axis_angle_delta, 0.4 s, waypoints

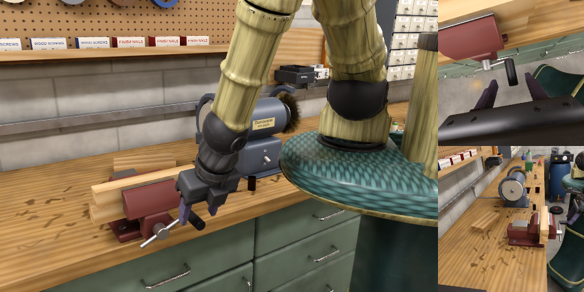R 358 148 1004, 31 -31 -90, -71 -71 0, 58. Camera 180 754 1366, 21 -92 -33, -98 -22 0

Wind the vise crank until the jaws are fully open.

position: 1.2 -1.6 -4.4; rotation: -0.01 0.06 -1.00 0.6
